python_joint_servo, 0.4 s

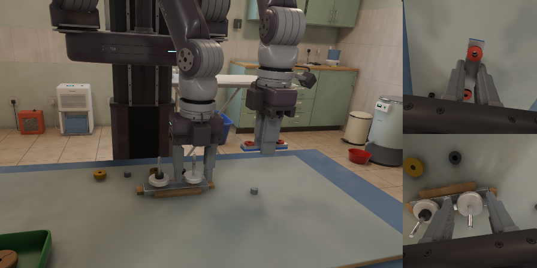R joints -31 58 25 62 0 35 31, 473 57 43, -1 0 -100, 0 100 0, 51. L joints 1 28 56 60 0 36 -90, 487 198 102, 0 0 -100, 100 1 0, 19. Torso joints 837. Base. Camera 952 -72 308, -90 26 -34, 26 96 6
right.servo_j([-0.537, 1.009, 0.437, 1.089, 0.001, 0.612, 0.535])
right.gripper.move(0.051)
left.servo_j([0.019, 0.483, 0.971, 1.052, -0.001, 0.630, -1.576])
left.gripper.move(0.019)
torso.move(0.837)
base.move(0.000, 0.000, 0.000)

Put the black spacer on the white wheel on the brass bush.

right.servo_j([-0.551, 0.916, 0.473, 1.174, 0.000, 0.583, 0.549])
left.servo_j([0.019, 0.481, 0.972, 1.054, -0.001, 0.629, -1.576])
left.gripper.move(0.000)
